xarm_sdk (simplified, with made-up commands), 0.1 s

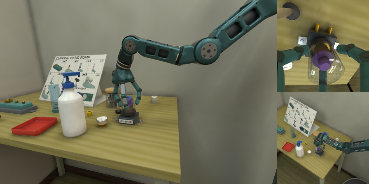R 597 168 78, -18 3 -98, -97 15 18, 64, tips 0 -41 151, 35 20 152, -35 20 152. Base. Camera 348 629 261, 38 -89 -24, -92 -39 -2
arm.set_servo_cartesian([596.5, 168.4, 77.7, 169.7, 0.2, -98.7])
arm.set_gripper_position(371)
arm.move_thumb(0.0, -40.5, 151.3)
arm.move_index(35.1, 20.3, 151.7)
arm.move_middle(-35.1, 20.3, 152.1)
base.move(0.0, 0.0, 0.0)

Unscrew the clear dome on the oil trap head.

arm.set_servo_cartesian([595.3, 168.3, 76.6, 169.7, 0.2, -122.2])
arm.set_gripper_position(380)
arm.move_thumb(0.0, -41.3, 152.3)
arm.move_index(36.0, 21.2, 152.8)
arm.move_middle(-36.3, 20.8, 152.1)
base.move(-0.2, 0.0, 0.0)
